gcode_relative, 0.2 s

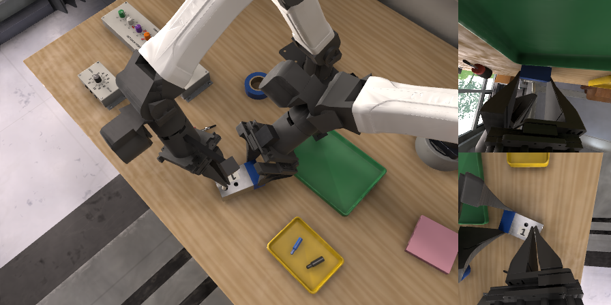R 399 -185 64, -12 38 -92, 95 33 1, 4. L 327 -178 25, 71 -18 -68, 24 97 0, 50. Camera 513 50 706, -22 -39 -90, -81 59 -6

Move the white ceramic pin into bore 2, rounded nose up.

T1 G91 G1 X-1.4 Y1.3 Z-2.1 A0.7 B0.9 C-0.2 S0.0
T2 G91 G1 X0.0 Y0.0 Z0.0 A0.0 B0.0 C0.0 S39.6
